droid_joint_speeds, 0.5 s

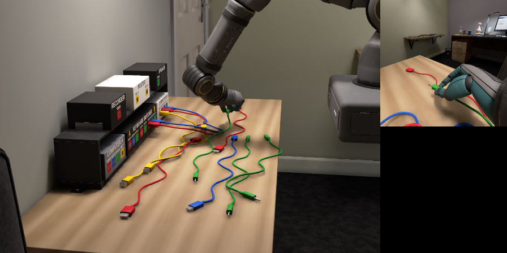R joints 20 67 9 84 111 -74 31, 430 -271 804, 23 -69 -69, -94 -33 2, 0, tips 15 32 104, 13 48 105, 6 37 53. Torso joints 579. Base. Camera 284 1149 1165, 17 -95 -28, -98 -17 -1

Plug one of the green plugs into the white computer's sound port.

[0.00, -0.15, -0.22, 0.33, -0.64, 0.48, 0.05, 1.00, -0.002, -0.010, 0.005, -0.002, 0.009, 0.006, 0.000, 0.000, 0.000, 0.000, 0.000, 0.000, 0.000]
